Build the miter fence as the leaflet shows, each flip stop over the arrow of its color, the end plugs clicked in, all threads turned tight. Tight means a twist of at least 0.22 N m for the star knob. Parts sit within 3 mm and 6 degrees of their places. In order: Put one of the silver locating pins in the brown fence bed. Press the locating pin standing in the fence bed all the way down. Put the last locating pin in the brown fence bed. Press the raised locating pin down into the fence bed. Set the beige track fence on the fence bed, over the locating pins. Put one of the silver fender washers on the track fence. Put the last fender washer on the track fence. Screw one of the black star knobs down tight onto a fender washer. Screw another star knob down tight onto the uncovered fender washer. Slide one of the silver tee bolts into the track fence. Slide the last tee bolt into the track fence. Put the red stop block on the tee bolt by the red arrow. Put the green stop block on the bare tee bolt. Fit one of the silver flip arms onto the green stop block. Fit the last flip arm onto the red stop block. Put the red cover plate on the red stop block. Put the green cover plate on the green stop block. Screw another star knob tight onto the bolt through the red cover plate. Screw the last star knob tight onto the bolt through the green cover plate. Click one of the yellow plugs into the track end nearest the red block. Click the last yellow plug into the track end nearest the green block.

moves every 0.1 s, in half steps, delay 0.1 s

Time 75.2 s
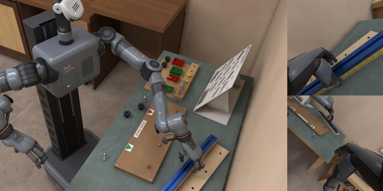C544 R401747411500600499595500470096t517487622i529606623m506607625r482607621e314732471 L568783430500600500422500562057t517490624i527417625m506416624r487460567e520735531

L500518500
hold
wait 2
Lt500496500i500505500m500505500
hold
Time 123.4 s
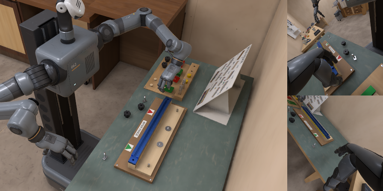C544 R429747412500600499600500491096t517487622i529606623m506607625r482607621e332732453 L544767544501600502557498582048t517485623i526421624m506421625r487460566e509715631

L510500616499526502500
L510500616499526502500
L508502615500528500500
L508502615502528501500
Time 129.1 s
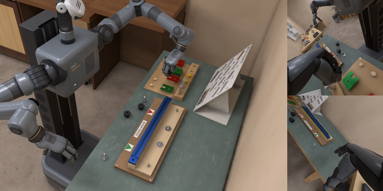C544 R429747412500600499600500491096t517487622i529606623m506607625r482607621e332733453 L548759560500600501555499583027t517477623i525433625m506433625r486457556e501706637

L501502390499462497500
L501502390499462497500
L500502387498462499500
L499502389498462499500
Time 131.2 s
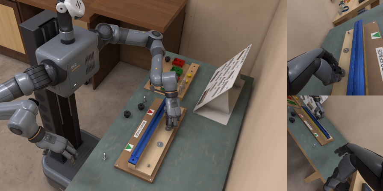C544 R429747412500600499600500491096t517487622i529606623m506607625r482607621e332733453 L548779487501600500471500596027t517477623i525433625m506433625r486457556e525734597

L499500497
hold
hold
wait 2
L497502501499500497500
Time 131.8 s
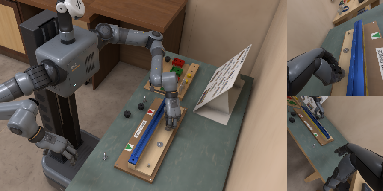C544 R429747412500600499600500491096t517487622i529606623m506607625r482607621e332733453 L548779486501600500471500596027t517477623i525433625m506433625r486457556e525734597

L497504501
L500508500
L500508500
L500506500
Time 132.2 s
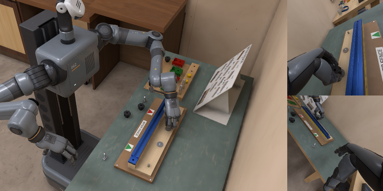C544 R429747412500600499600500491096t517487622i529606623m506607625r482607621e332733453 L548780486502600500471501596027t517477623i525433625m506433625r486457556e524735597

hold
hold
hold
L500502500
L502506501
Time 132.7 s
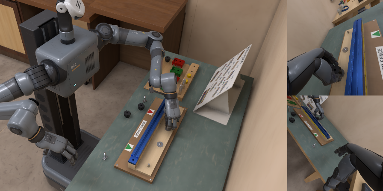C544 R429747412500600499600500491096t517487622i529606623m506607625r482607621e332733453 L548780486502600500471501596027t517477623i525433625m506433625r486457556e524735597

L502506501501500503500
L500504500501504503500
L499502502500524500500
L499500502501550498500
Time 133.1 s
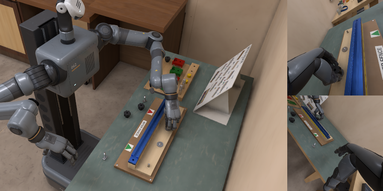C544 R429747412500600499600500491096t517487622i529606623m506607625r482607621e332733453 L548782486501600500475500597027t518477623i525433625m506433625r486457556e524735597

L500502504501572498500
L500500504500588500500
L502500505502596501500
L503500504502598501500
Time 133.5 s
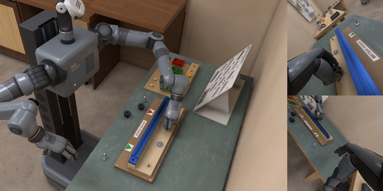C544 R429747412500600499600500491096t517487622i529606623m506607625r482607621e332733453 L548782487502600499530500595027t518476623i525433625m506433625r486457556e526733593

L503500504502598501500
L503500504500598500500
L503500504500584500500
L503500504502566501500
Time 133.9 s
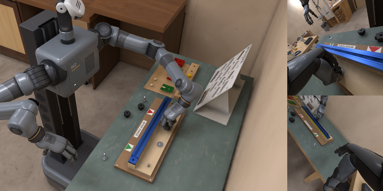C544 R429747412500600499600500491096t517487622i529606623m506607625r482607621e332733453 L547782487500600498585501552027t518476623i525433625m506433625r486457556e526733574

L501500503503540499500t500481495i499510497
hold
hold
L501500503500498500500t501485496i499508498m500509497
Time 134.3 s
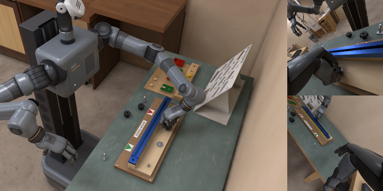C544 R429747412500600499600500491096t517487622i529606623m506607625r482607621e332733453 L547782487500600499595501530027t517476623i525433625m506433625r486457556e524731563

L502500501500494500500t501494499i500503499m500504499
L502500501500492500500t501500500i500499500m500499500
L502500501500488500500t501501500i500498500
L502502501503470499500t501502500i500498500m500499500e507500531
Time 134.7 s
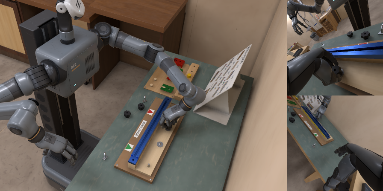C544 R429747412500600499600500491096t517487622i529606623m506607625r482607621e332733453 L547782487500600499594501534030t517478624i525432625m506431625r486457556e524732564

L502502501503446499500t500502500i500498500m500499500
L502502501500432500500t500505500i501494500m500495499r500500501
L502500501499424502500t500505500i501491500m500492499r500501505e505506581
L500500500499422502500t500504500i501491500m500492499
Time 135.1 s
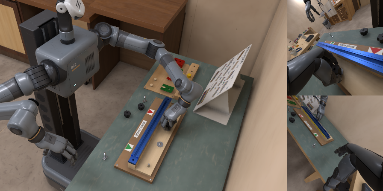C544 R429747412500600499600500491096t517487622i529606623m506607625r482607621e332733453 L548782487500600500573499569037t517481623i526427625m506427625r486457557e526733575

L497500496498428499500i500497500m500497500r500501505
L500500482498454499500r500501505
L507500465500482500500i500502500r500501505
L510500454500492500500m500501500r500501504
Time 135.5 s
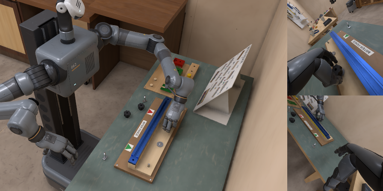C544 R429747413500600499600500491096t517487622i529606623m506607625r482607621e333733453 L549782485500600500538500593045t517484623i526422625m506422624r487459563e526733587

L507500452500492500500t499498500
R498500499 L489500456498492499500t499494500
L469500464498492499500t501492500
L455500483499492502500t504491500
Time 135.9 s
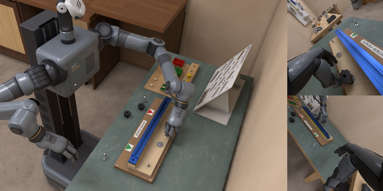C544 R430747412500600499600500491096t517487622i529606623m506607625r482607621e332733453 L549782476500600500532500595049t513488623i526423625m506423624r487460566e526733579

L452500507500492500500t506492500e501496528
R499500502 L464502531500490500500t508497500
L487502547500490500500t506501501
L512504547500490500500t503504501
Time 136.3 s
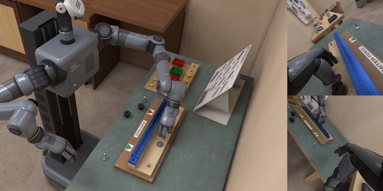C544 R429748412500600499600500491096t517487622i529606623m506607625r482607621e332733453 L541782477500600500526500597036t518475623i526423625m506423624r487460566e526733583

R504498502 L532504539500490500500t501508501
L547504522500492500500t497510501
L552504500500492500500t495509500
L545502474500492500500t493506500
